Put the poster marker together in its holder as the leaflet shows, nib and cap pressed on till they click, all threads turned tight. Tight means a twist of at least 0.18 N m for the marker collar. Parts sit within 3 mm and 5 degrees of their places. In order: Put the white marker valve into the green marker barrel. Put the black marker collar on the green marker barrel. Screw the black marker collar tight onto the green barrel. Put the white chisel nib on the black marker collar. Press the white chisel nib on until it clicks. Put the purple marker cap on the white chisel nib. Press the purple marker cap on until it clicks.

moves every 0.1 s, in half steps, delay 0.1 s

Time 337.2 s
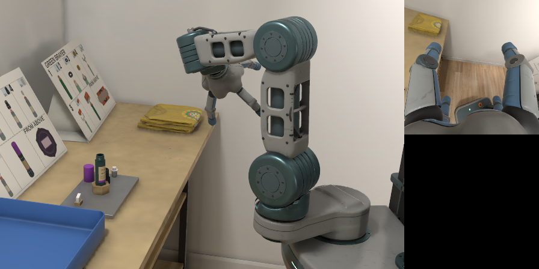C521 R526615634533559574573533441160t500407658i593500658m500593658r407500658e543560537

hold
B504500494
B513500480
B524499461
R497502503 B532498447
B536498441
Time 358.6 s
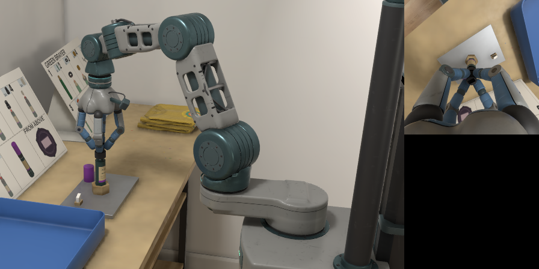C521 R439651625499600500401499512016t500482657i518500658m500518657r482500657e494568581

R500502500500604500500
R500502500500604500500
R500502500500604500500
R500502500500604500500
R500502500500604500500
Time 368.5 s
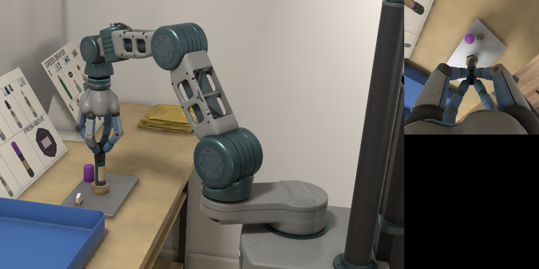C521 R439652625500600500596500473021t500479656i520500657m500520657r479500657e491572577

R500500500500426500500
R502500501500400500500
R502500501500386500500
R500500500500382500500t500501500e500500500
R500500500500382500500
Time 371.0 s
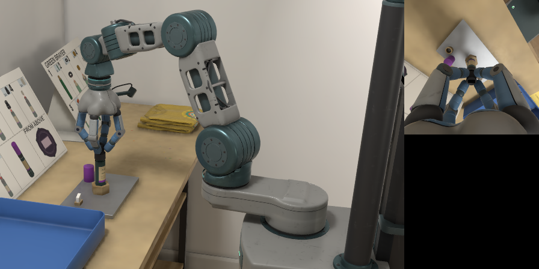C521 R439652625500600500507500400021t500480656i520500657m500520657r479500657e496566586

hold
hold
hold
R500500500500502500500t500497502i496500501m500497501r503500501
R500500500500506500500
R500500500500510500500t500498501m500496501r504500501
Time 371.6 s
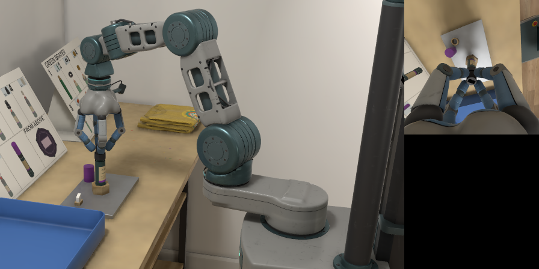C521 R439652625500600500527500404022t500479657i519500657m500520657r480500657e497566587

R500500500500518500500t500503499i497500498m500497498r503500498
R500500500500534500500t500508496i490500494m500490494r510500494
R500502500500554500500t500512494i483500490m500484490r516500490
R500500500500578500500i483500490m500484491r517500491
R500498500500596500500e492504484
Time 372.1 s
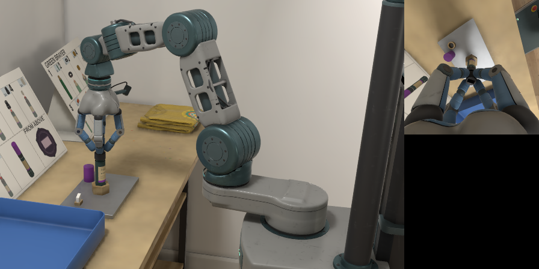C521 R439653625500600500496500400017t500481656i517500657m500517656r482500656e496567586

R500498500500604500500
R500498500501606498500
R499498502501606498500
R500500500500608500500
R500498500500608500500
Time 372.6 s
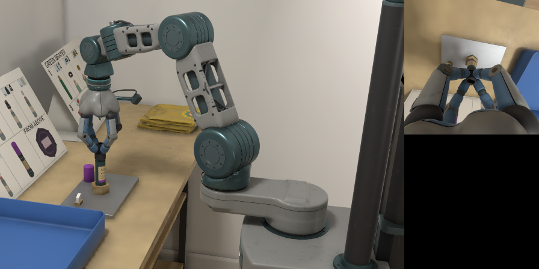C521 R439653625500600500417500444017t500481656i517500657m500517656r482500656e494568582

R500498500500606500500
R500500500500606500500
R502500501500606500500
R502500501500608500500
R500498500500608500500
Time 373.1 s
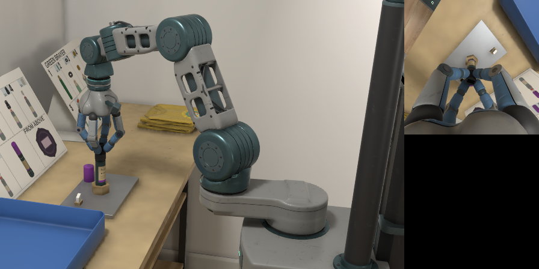C521 R439653625500600500407500536017t500481656i517500657m500517656r482500656e493569581

R501498498500606500500
R501500498500606500500
R500500500500606500500
R500500500500608500500
R500500500500606500500
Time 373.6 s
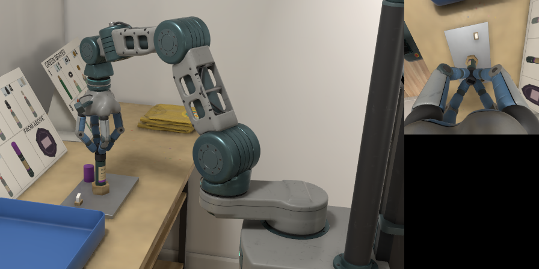C521 R439653625500600500477500597017t500481656i517500656m500517656r482500656e492570580

R500500500500606500500
R500500500500606500500
R500500500500608500500
R501500498500608500500
R500500500500606500500i485501492r516501492e497510490
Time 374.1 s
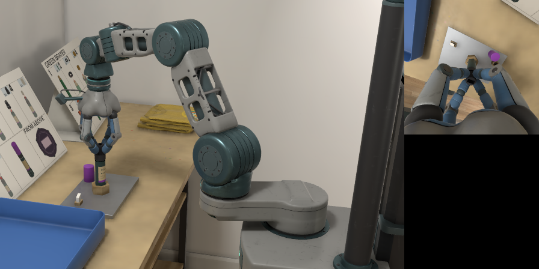C521 R439653625500600500567500575017t500481656i517500656m500517656r482500656e492571579

R500500500500606500500
R500498500502606501500
R500500500502608501500
R500500500500600500500
R498500499500564500500
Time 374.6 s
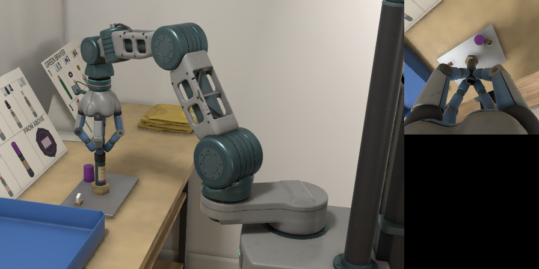C521 R439653625500600500600500498017t500481656i517500656m500517656r482500656e491573577

hold
R500498500500504500500
Ri485501492m499485492r516501492
Ri485501492m499485492r516501492
Rt500504498i492501496m500492496r508501496
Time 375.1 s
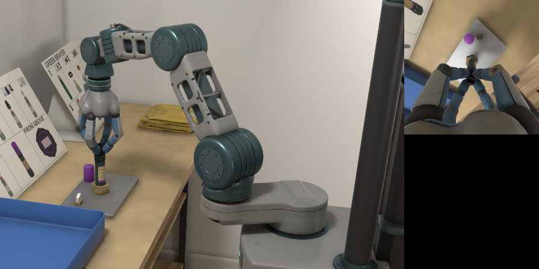C521 R439653625500600500595500470017t500481656i517500656m500517656r482500657e491573577

R500500500500498500500t500500499i500500499m500500499r500500499
R500500500500496500500t500498500i502500500m500502500r498500500
R500500500500496500500m500502500r498500500
R500500500500486500500t500499500
R500498500500470500500
R501498498500442500500
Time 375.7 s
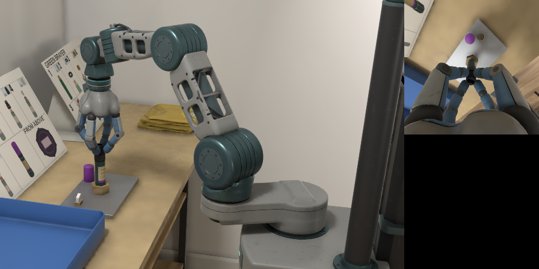C521 R439653625500600500597500475022t500479656i519500657m500520657r479500657e491573577

R501500498500408500500t500501500
R500500500500386500500
R499500502500380500500
R500500500500378500500
R500500500500378500500
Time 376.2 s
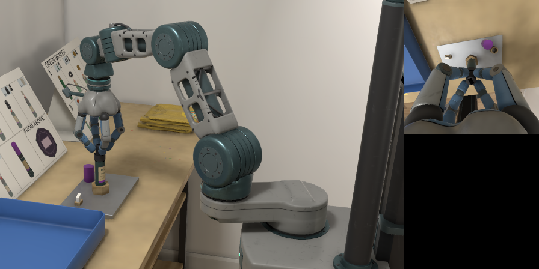C521 R439653625500600500579500562022t500479656i519500657m500520657r479500657e491571578

R500500500500378500500
R502500501500378500500e500500503
R500500500500376500500
R500500500498378499500
R500500500498378499500
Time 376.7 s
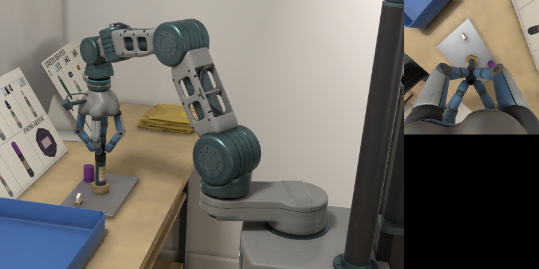C521 R439653625500600500491500600022t500479656i519500657m500520657r479500657e492571579

R500500500500378500500
R500498500500378500500
R502498501500378500500
R500500500500378500500
R500500500500378500500
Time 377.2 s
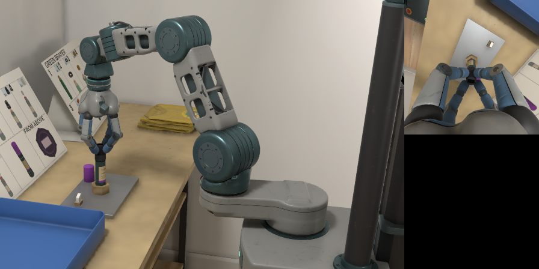C521 R439653625500600500407500537022t500479656i520500657m500520657r479500657e493569581

R500500500500378500500
R500500500500378500500e502498504
R500500500500378500500
R500500497500378500500
R502500501500378500500
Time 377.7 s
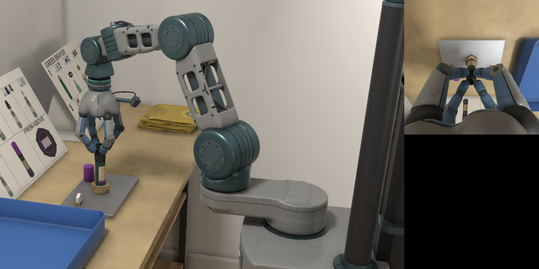C521 R439653625500600500425500434022t500479656i520500657m500520657r479500657e494568583

R502500501500378500500
R500500500500378500500
R500500500500378500500
R500500500500404500500
R500498500500450500500
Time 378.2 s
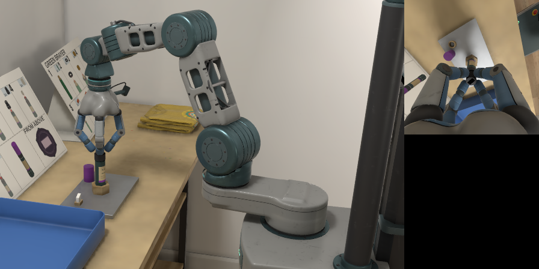C521 R439653625500600500533500406022t500479656i520500657m500520657r479500657e497567587

hold
R500500500
hold
hold
hold
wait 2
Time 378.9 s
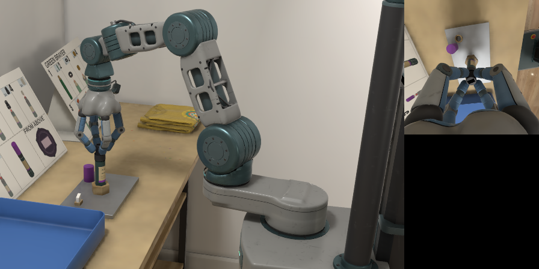C521 R439653625500600500545500411022t500479656i520500657m500520657r479500657e497567587

R500502500
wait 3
R500500500500502500500t500508502i497500501m500497501r503500501
R500500500500504500500
R500500500500510500500t500500501i501500501m500497501r504500501
R500502500500516500500t500504497i492500496m500491496r508500496
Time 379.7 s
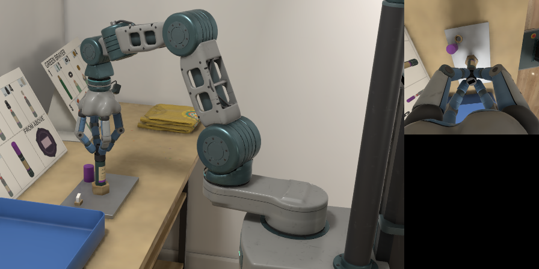C521 R439653625500600500543500410018t500483659i519500658m500520658r480500658e497567587

R500502500500534500500t500514490i476500486m500476485r523500486
R500502500500554500500t500524485i464500475m500465475r534500476
R498500499500578500500t500520488i470500480m500470480r529500481
R498500499500598500500t500520488i469500479m500469479r530500480
R500500500500608500500t500523485i466500475m500466475r533500476
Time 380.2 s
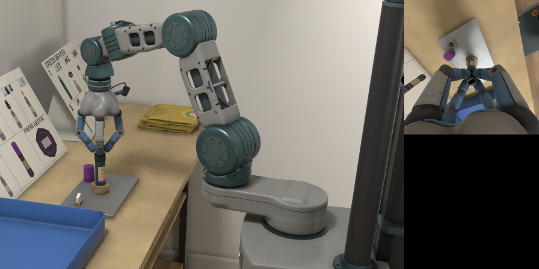C521 R439653625500600500497500400015t500483656i517500657m500518657r482500657e496567585

R500500500500610500500t500525484i463500472m500463472r536500473
R500500500500610500500
R500500500500610500500e489506484
R500500500501608498500i463500472
R500500500501608498500
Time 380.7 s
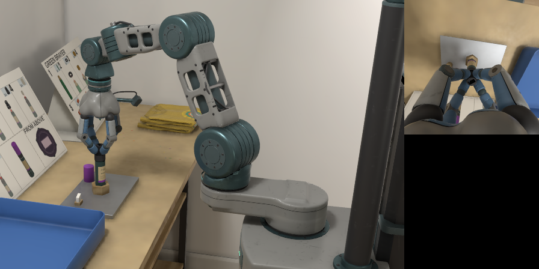C521 R439653625500600500415500448015t500484656i517500656m500517657r482500656e494568582

R500500500500610500500
R500500500500610500500
R500500500500610500500
R500500500500610500500
R500500500500610500500
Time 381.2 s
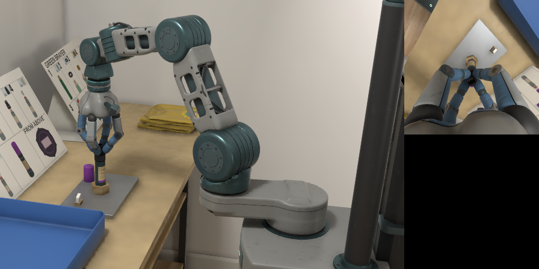C521 R439654625500600500406500533015t500484656i517500657m500517657r482500656e493569581

R500500500500608500500
R500500500500608500500
R502500501500610500500
R501500498500610500500
R501500498500610500500
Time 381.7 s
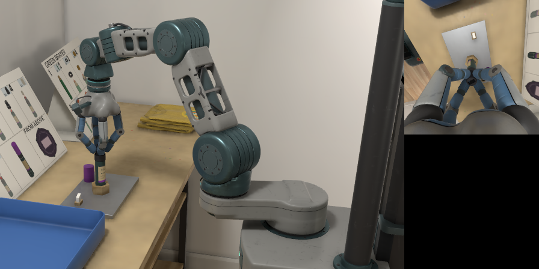C521 R439654625500600500485500599015t500484656i517500656m500517657r482500656e492570579

R500500500500610500500
R500500500500610500500
R500500500500608500500m501463471
R500500500500604500500
R500500500500588500500
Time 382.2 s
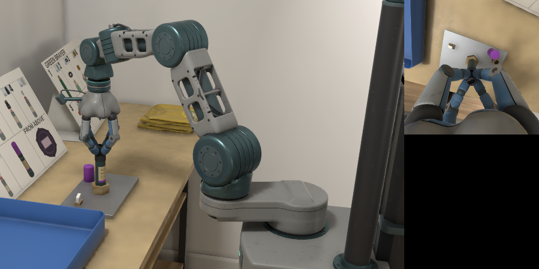C521 R439654625500600500574500568015t500484656i517500656m500517657r482500656e491572578

R501500498500568500500
R500498500500550500500
R500498500500540500500
R500500500500532500500
R501500498500528500500
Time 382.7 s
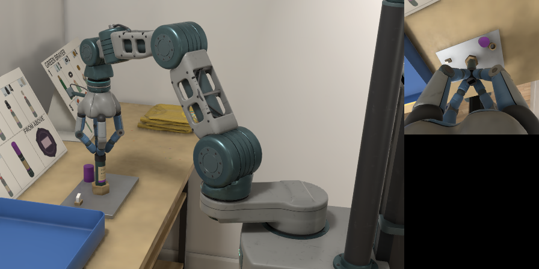C521 R439654625500600500598500521015t500484656i517500656m500517656r482500656e491572578

R500498500500524500500
R500498500500522500500
R500500500500520500500
R501500498500518500500m501463471
R501498498500512500500m501463471
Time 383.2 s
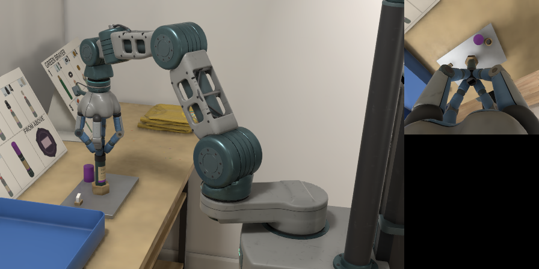C521 R439654625500600500600500501015t500484656i517500656m500517656r482500656e491572578

Rm501463471
Rm501463471
Rm501462471
Rm501462471
R500500500499504502500m501462471
R500500500499508502500m501463471
R500498500500510500500m501462471
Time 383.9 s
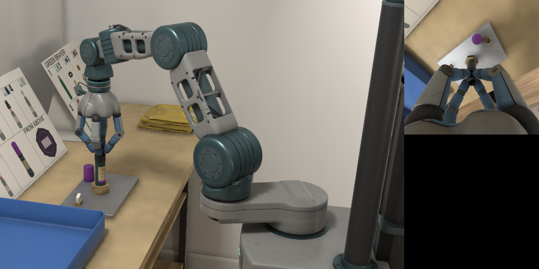C521 R439654625500600500600500497015t500483656i517500656m500517657r482500656e491572578

R501498498500512500500t500524485m502463471
R501500498500510500500m502462471
Rm502462471
Rm502463471
Rm502462471
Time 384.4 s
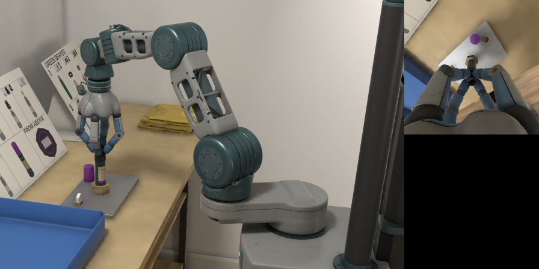C521 R439654625500600500600500491016t500483657i517500657m500518657r482500657e491572578

Rm502462471
Rt500519489i470500480m501470480r528500481
R500498500t500507497i489500495m501489495r510500495
Rt500499500i501500500m500501500r499500500
Rt500497500i503500500m500503500r497500500
Rt500495500i505500500m500505500r495500500
Rt500491500i509500500m500508500r492500500
Rm500508500
Rm500505500
Ri502500500
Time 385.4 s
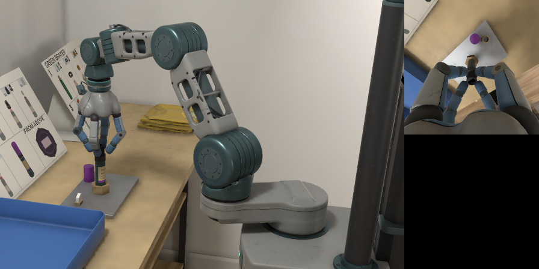C521 R439654625500600500600500490034t500473657i527500657m500527657r473500657e491572578

hold
R500494500
R501470498502498501500
R500448493504490505500
R498452466508470516500
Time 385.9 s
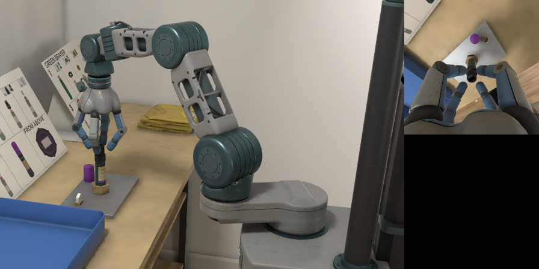C521 R439650625499600500600501491036t500472657i528500657m500528657r472500657e492572577

R496476439512448527500e556468425
R494506428519438532500
R494528435524436531500
R492544447530438530500
R492550454533438530500
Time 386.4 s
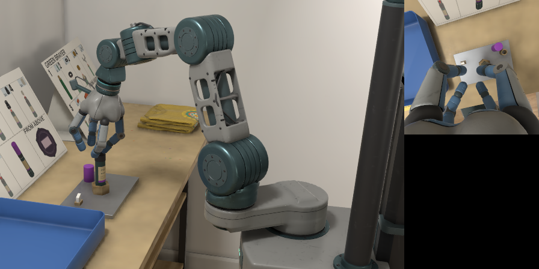C521 R437650609470595511586522546036t500472657i528500657m500528657r472500657e507564557

R493556460537440528500
R488564469541442526500
R487572478544444525500
R485576486546448525500
R487572500543458520500
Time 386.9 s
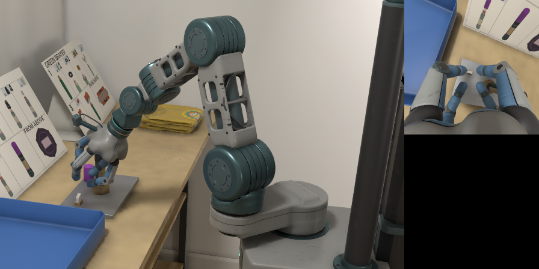C521 R433667602441578520546512588036t500472657i528500657m500528657r472500657e508565556

R490560507535470514500
R494536508520484507500
hold
hold
R499502502
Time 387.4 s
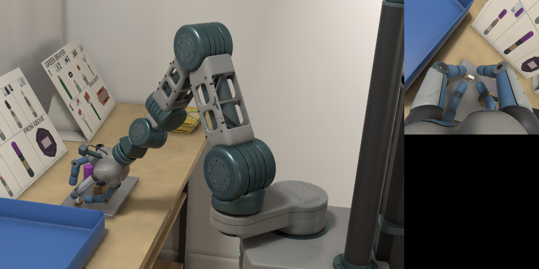C521 R431675603434571523533499595036t500472657i528500657m500528657r472500657e504569563

R499502502
Rt500504501i509500500m500497501r507500501
Rr516500494
Ri509500500m500497500
Rt500501500i508500500r515500493
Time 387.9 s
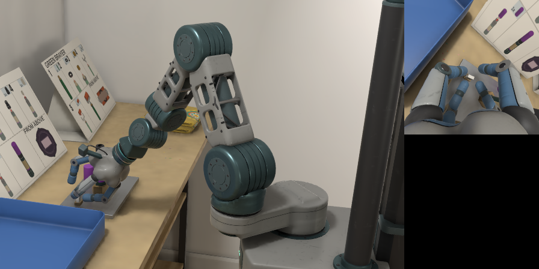C521 R431675603434571523533500594030t500476658i535500657m500525658r484500654e504569563

Rr515500491
Rr514500491
Rr514500491
Rr513500490
Rr512500489
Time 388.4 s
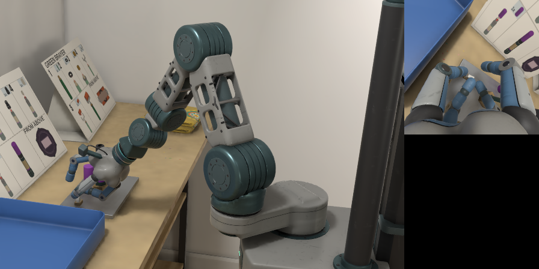C521 R431675603434571523533500594029t500476658i541500657m500524657r503500642e504569563

Rr512500489
Rr511500488
Rr510500488
Rr510500487
R499502502r508500488
